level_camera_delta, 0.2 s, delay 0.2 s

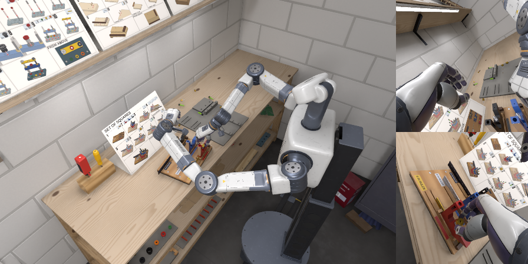R 21 1160 1085, 0 100 0, -100 0 -7, 6, tips 15 32 124, 16 61 125, 7 44 70, -10 40 62, -21 40 56. L -116 988 1108, 11 82 57, -16 58 -80, 18, tips 15 -31 124, 21 -64 125, 4 -63 125, -12 -64 122, -27 -66 110. Base. Camera 1253, 0 70 72, 100 1 0

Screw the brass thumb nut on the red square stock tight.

R499500499500611500494t501506498i501494498m500500496r500500496l500500498 L500500500500500500501t500500500i500499500l500500500 B500500500
